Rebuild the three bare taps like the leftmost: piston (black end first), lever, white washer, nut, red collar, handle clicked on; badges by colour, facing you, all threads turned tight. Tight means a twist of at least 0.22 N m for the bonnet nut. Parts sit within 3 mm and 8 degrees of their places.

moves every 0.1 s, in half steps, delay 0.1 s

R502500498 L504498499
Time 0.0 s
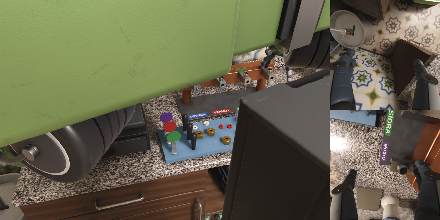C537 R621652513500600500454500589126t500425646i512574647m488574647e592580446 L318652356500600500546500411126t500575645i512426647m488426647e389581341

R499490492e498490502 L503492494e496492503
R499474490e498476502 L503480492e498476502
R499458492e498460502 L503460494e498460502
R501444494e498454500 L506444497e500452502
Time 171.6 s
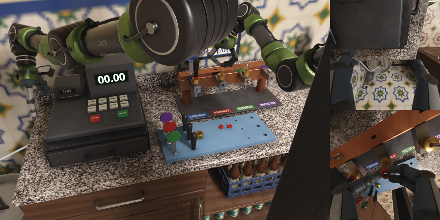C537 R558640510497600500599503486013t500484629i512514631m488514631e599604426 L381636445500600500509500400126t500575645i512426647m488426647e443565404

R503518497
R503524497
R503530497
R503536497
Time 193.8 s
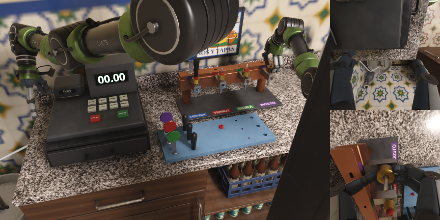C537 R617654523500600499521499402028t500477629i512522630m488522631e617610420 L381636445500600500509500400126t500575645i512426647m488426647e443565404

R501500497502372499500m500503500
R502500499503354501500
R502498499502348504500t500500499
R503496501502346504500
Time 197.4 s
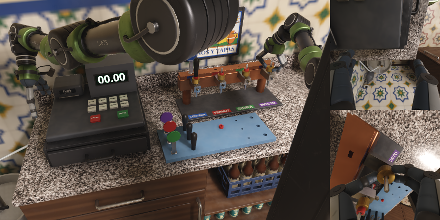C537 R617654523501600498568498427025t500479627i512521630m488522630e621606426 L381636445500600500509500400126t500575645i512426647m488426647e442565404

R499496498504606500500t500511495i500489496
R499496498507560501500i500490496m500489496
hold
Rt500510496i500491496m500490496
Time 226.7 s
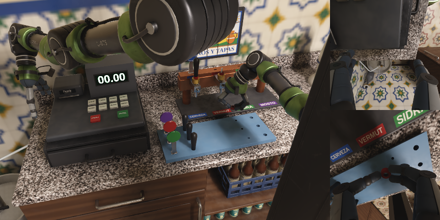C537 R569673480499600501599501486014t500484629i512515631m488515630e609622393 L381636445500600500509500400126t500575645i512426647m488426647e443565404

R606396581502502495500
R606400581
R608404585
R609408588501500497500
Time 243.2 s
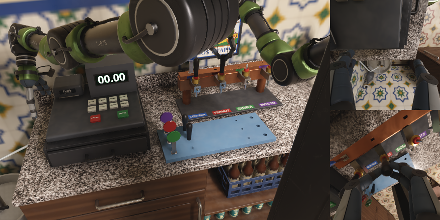C537 R557628510507600499597493478014t500486644i512518646m488516646e596600429 L381636445500600500509500400126t500575645i512426647m488426647e443565404

hold
Rt500526487i500476491m500478491
R502492495t500520490i500481493m500483493
Rt500523489i500479492m500481492
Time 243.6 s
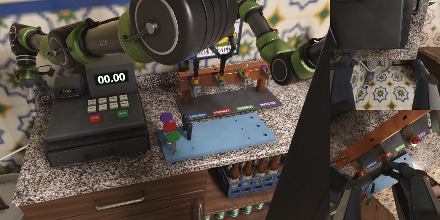C537 R558627510507600498597493478015t500486644i512518646m488517646e596601429 L381636446500600500509500400126t500575645i512426647m488426647e443565404

Rt500526486i500477490m500479491
Rt500528484i500474489m500477490
Rt500515494i500487496m500488496
R504496498t500499500i500500501m500500501
R503498497t500498500i500502500m500502500
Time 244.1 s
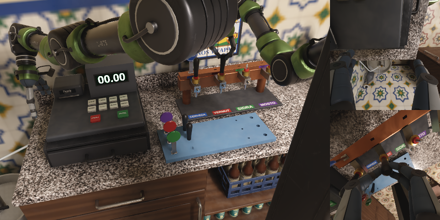C537 R557627510507600499597493478015t500485644i512518647m488517646e596601429 L381636445500600500509500400126t500575645i512426647m488426647e443566404

R503496497t500497500i500503500m500503500
R503486497t500497499i500504499m500504499
R504466498t500492500i500507499m500507499
R495460487t500492501i500505500m500506500
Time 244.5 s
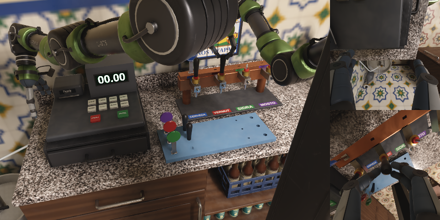C537 R557626510507600499597493478022t500482644i512522647m488520647e596600429 L381636445500600500509500400126t500575645i512426647m488426647e443565404

R481470467i500503500
R462498436t500496501
R445528406
R430552386
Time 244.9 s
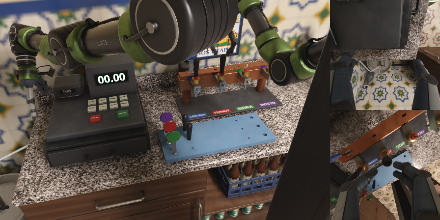C537 R555621506507600499597493478034t500474645i512526647m488525646e594601428 L381636445500600500509500400126t500575645i512426647m488426647e443565404

R425570380
R425582380
R426588382499500503500
R427592383
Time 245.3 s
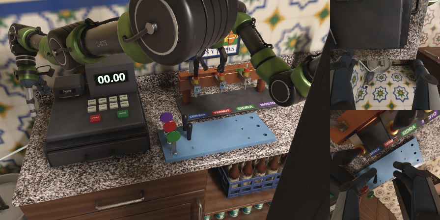C537 R542632487507600499597493478036t500473646i512526647m488525646e592611414 L381636445500600500509500400126t500575645i512426647m488426647e443565404

R427592385
R427594385
R426594386501500502500
R431588393
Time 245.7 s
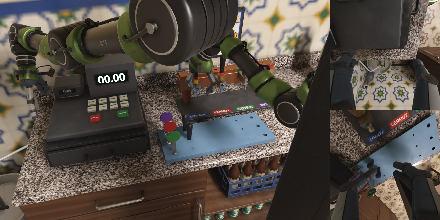C537 R530647469507600498597493478036t500473646i512526647m488525646e592617399 L381636445500600500509500400126t500575645i512426647m488426647e443565404

R441576408
R458556433
R478532459
R492514482499500503500
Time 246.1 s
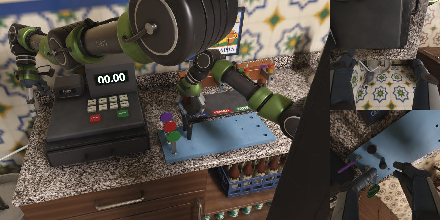C537 R519660453506600499597494478036t500473646i512526647m488525646e593620390 L381636445500600500509500400126t500575645i512426647m488426647e443565404

hold
hold
hold
R502510499
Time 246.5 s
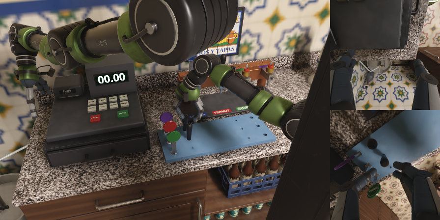C537 R518662451505600498597494478036t500473646i512526647m488525646e594621389 L381636445500600500509500400126t500575645i512426647m488426647e443565404

R502524499
R502538499
R502544499
R504542498
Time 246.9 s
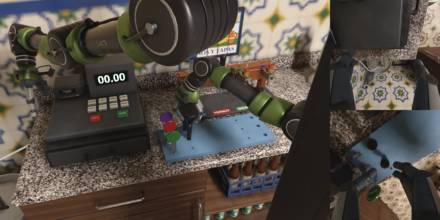C537 R517665451505600498597494478036t500473646i512526647m488525646e594621388 L381636445500600500509500400126t500575645i512426647m488426647e443565404

R504536498t500504500i500496500m500496500
R504524498t500505500i500495500m500495500
Rt500505500i500495500
R502504499t500505500i500495500m500495500
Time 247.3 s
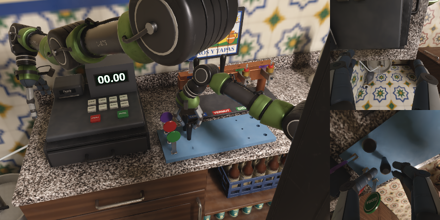C537 R518672451505600498597494478031t500476646i512524647m488523646e595621388 L381636445500600500509500400126t500575645i512426647m488426647e443565404

Rt500505500i500495500m500495500
Rt500505500i500495500
Rt500505500i500495500m500495500
Rt500501500i500499500m500499500
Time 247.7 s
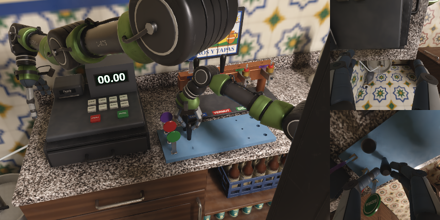C537 R518673451505600498597494478020t500481646i512518647m488518647e595621388 L381636445500600500509500400126t500575645i512426647m488426647e443565404

Rt500508497i500494498m500494498
Rt500516493i500488495m500489495
R501496497t500522489i500483493m500484493
R501490497t500520490
R501480497t500519491i500483493
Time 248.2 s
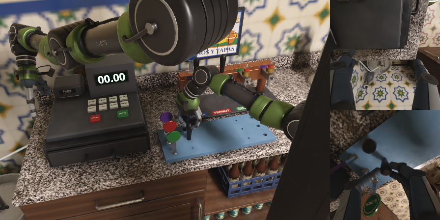C537 R518673451505600498597495478016t500484645i512517646m488516646e595621388 L381636445500600500509500400126t500575645i512426647m488426647e443565404

R504466498m500484494
R504448498
R518430512
R543414534501498502500
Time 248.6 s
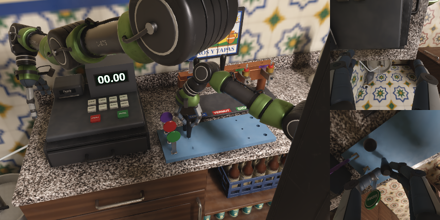C537 R518668451505600498597495478015t500484644i512517646m488516646e594621388 L381636445500600500509500400126t500575645i512426647m488426647e443565404

R573406558
R595406575
R608410587499500503500
R613414593
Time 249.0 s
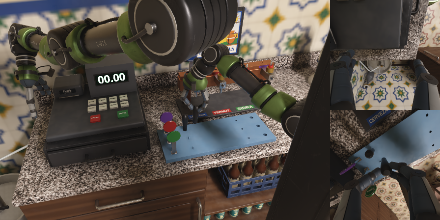C537 R526654459504600499598496478015t500484644i512517646m488516646e595620392 L381636445500600500509500400126t500575645i512426647m488426647e443565404

R617420596499498503500
R618426598
R618430600
R620436603501500502500
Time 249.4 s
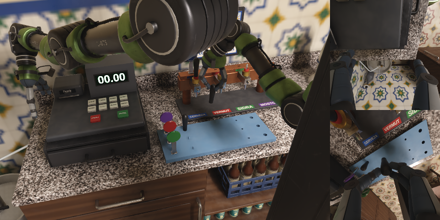C537 R545640475502600498598497479015t500484644i512517646m488516646e598618401 L381636445500600500509500400126t500575645i512426647m488426647e443565404

R621440607
R620444610500500500500
R619444610
R615444612501500497500
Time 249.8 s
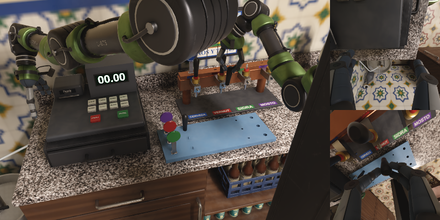C537 R564631493501600498598498479015t500484644i512517646m488516646e602612415 L381636445500600500509500400126t500575645i512426647m488426647e443565404

R608446606502502495500
R597450596504502494500
R574460573502502495500
R546476541
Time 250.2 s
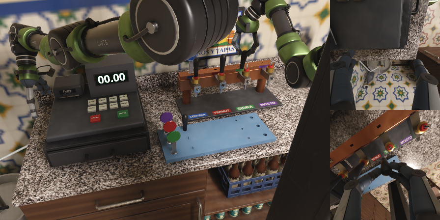C537 R582622511503600498598496479015t500484644i512517646m488516646e607602430 L381636445500600500509500400126t500575645i512426647m488426647e442565404

hold
hold
R504496498502500499500
hold
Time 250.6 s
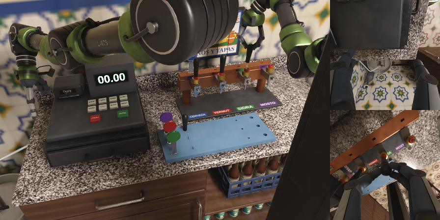C537 R587619516505600499597495478015t500484644i512517646m488516646e609598434 L381636445500600500509500400126t500575645i512426647m488426647e442565404

R501498497501500497500t500521490i500479491m500482492
R499502498501500493500t500526487i500475489m500478490
R497504499501500491500t500527486i500475488m500477490
R499508498501500491500
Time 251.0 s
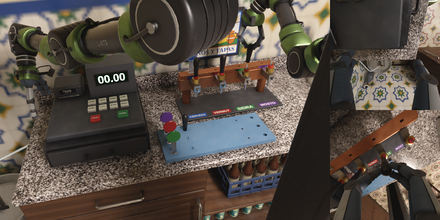C537 R587619516506600499597494478015t500484644i512517646m488516646e609598434 L381636445500600500509500400126t500575645i512426647m488426647e442565404

R501512497i500475488
R501518497
R503522497
R504526498
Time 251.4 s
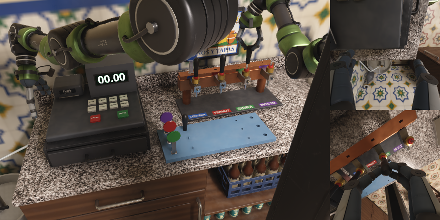C537 R586621516510599499597490478015t500484644i512517646m488515646e608599434 L381636445500600500509500400126t500575645i512426647m488426647e442565404

R504528498
R504526498
R501522497
R501518497
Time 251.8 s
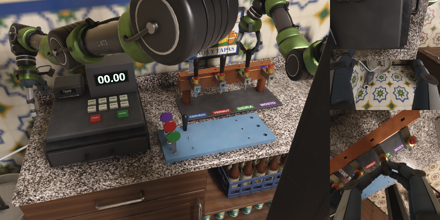C537 R587626516510599499597490478015t500484644i512517646m488515646e608600432 L381636445500600500509500400126t500575645i512426647m488426647e442565404

R503518497
R503522497
R504526498
R504528498
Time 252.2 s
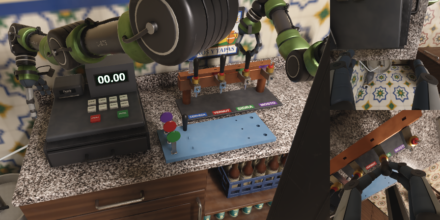C537 R586627516510599500597490478014t500485644i512517646m488515646e608600432 L381636445500600500509500400126t500575645i512426647m488426647e442565404

Rt500527485i500476490
hold
hold
hold
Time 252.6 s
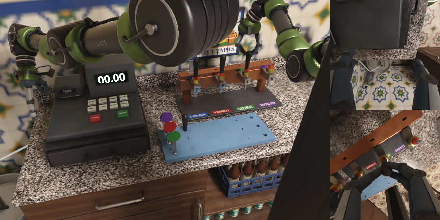C537 R586628516510599500597490478014t500485643i512518646m488516645e608600432 L381636445500600500509500400126t500575645i512426647m488426647e443565404

hold
R505514496
R505504496
R506496498
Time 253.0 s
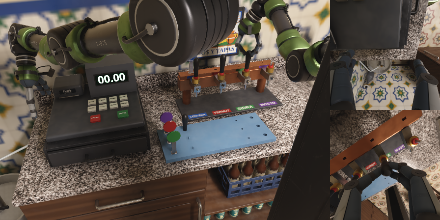C537 R586628516511599500597490478014t500486643i512518646m488516646e608600432 L381636445500600500509500400126t500575645i512426647m488426647e443565404

R504490498
R503488497
hold
Rt500522490i500479492m500481493
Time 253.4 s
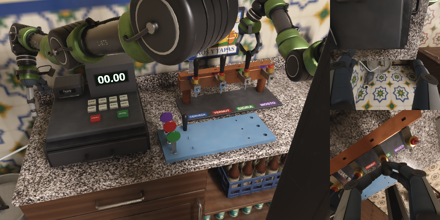C537 R587627517510599499597490478014t500486643i512518646m488516646e608600432 L381636446500600500509500400126t500575645i512426647m488426647e443565404

Rt500521490
Rt500524488i500477490m500479491
Rt500527485i500475489m500477489
R502496499t500515494i500487496m500488496
R502498499t500499500i500500501m500500501
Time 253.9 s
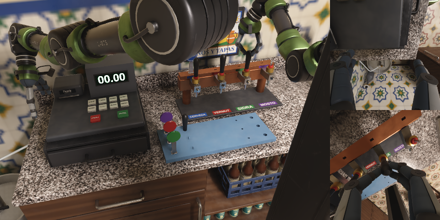C537 R587627516510599499597490478015t500485644i512517647m488516646e608600432 L381636445500600500509500400126t500575645i512426647m488426647e442566404

Rt500498500i500502500m500502500
R503498497t500497500i500503500m500503500
R503486497t500497500i500504499m500504499
R503466497t500493500i500507499m500508499
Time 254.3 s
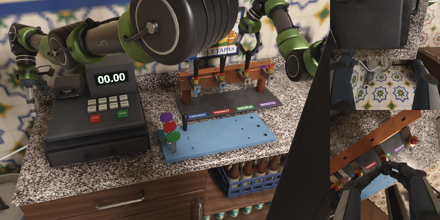C537 R586626516510599500597490478020t500482644i512520647m488518647e608600432 L381636445500600500509500400126t500575645i512426647m488426647e442565404

R494458485501498502500t500493501m500507500
R473464462502496504500t500494501i500504500
R448486433501494506500
R422512409501492508500
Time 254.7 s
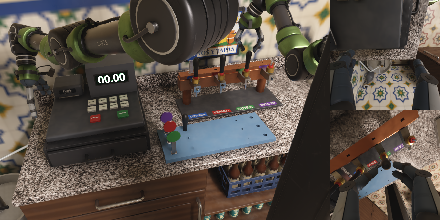C537 R585621515509600500597491479033t500475645i512526646m488525646e607600432 L381636445500600500509500400126t500575645i512426647m488426647e442565404

R404536397501492508500t500499500
R391556396501494506500
R385568403500496504500
R382574411498498505500
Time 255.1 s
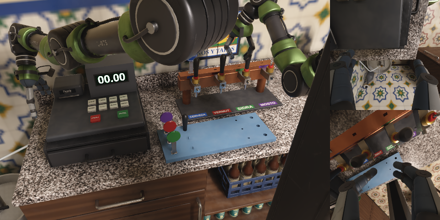C537 R570625500506600501598495483035t500474645i512526647m488525647e603609421 L381636445500600500509500400126t500575645i512426647m488426647e442565404

R381578418497502503500
R378580422
R377582424498504501500
R377582426500504500500
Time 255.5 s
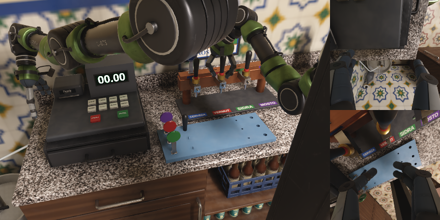C537 R550638486504600500598496483036t500473645i512526647m488525647e597614409 L381636445500600500509500400126t500575645i512426647m488426647e443565404

R377584426500506500500
R378582428500506500500
R384578432
R398570439500504500500
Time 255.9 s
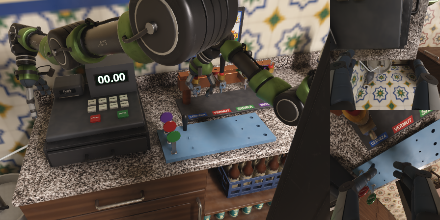C537 R529652474505600499598495480036t500473645i512526647m488525647e592616402 L381636445500600500509500400126t500575645i512426647m488426647e443565404

R424552454
R456530473
hold
R498502494
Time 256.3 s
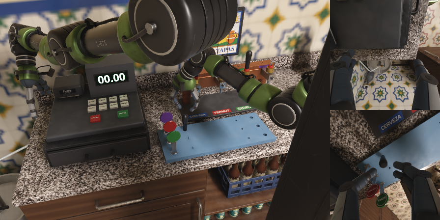C537 R515662466506600499597494478036t500473645i512526647m488525647e587616399 L381636445500600500509500400126t500575645i512426647m488426647e443565404

hold
hold
hold
hold
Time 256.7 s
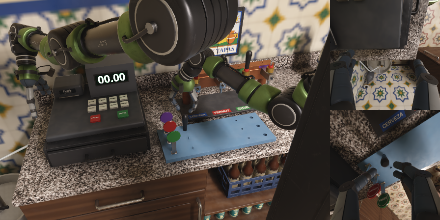C537 R514662466505600499597495478036t500473645i512526647m488525647e587616399 L381636445500600500509500400126t500575645i512426647m488426647e443565404

R502498499
hold
R502496499
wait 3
R504512498
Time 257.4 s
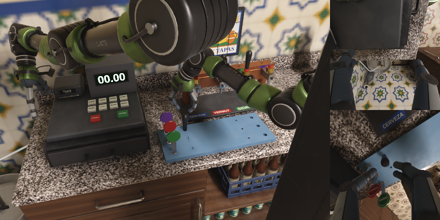C537 R514662466505600499597495478036t500473645i512526647m488525647e587616399 L381636445500600500509500400126t500575645i512426647m488426647e443565404

R504528498
R504542498
R504546498
R504542498
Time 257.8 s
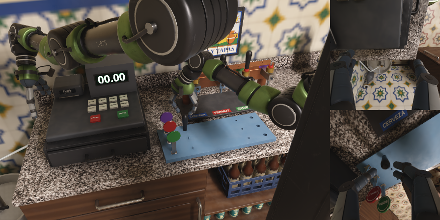C537 R514666466505600499597495478036t500473645i512526647m488525647e587616399 L381636445500600500509500400126t500575645i512426647m488426647e443565404

R504536498t500504500i500496500m500496500
R504524498i500495500m500495500
R503514497t500504500i500495500
Rt500504500i500495500m500495500
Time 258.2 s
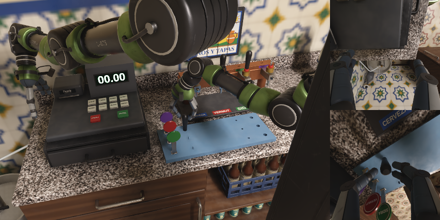C537 R514672466505600499597495478029t500476645i512523647m488522647e587616398 L381636445500600500509500400126t500575645i512426647m488426647e443565404

Rt500504500i500495500m500495500
Rt500504500i500495500m500495500
Rt500504500i500495500m500495500
Rt500499500i500495500m500495500
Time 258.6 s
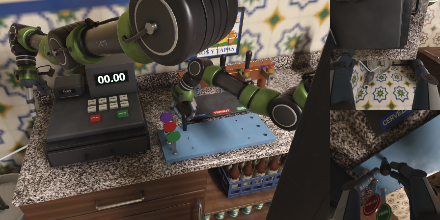C537 R514673466505600499597495478020t500480645i512518647m488517647e587616398 L381636445500600500509500400126t500575645i512426647m488426647e443565404

Rt500504499i500496499m500497499
Rt500512495i500491496m500492496
R504496498t500521491i500487494m500487494
R502490499t500521490i500485493m500486494
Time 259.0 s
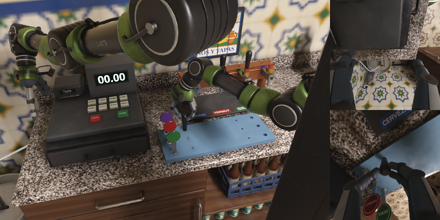C537 R514673466505600499597495478018t500481645i512516647m488515646e587616398 L381636445500600500509500400126t500575645i512426647m488426647e443565404

R504480498i500484494
R502466499t500519492m500486494
R502448499
R517434504
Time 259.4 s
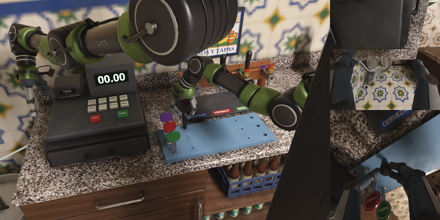C537 R514669466505600499597495478015t500483644i512517646m488515646e587616398 L381636445500600500509500400126t500575645i512426647m488426647e443565404

R544422516498500501500
R576418531
R605418542498498501500
R626420551
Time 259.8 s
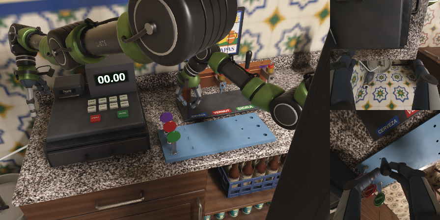C537 R521657469505600499597495478015t500483644i512517646m488515646e589616399 L381636445500600500509500400126t500575645i512426647m488426647e443565404

R636424555
R640428558500498500500
R642432559
R642436559500498500500
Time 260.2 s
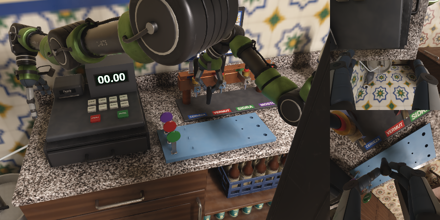C537 R543645478504600498598496479015t500483644i512517646m488515646e596617402 L381636445500600500509500400126t500575645i512426647m488426647e443565404

R643438561500498500500
R644440563
R645442565500498500500
R644444567
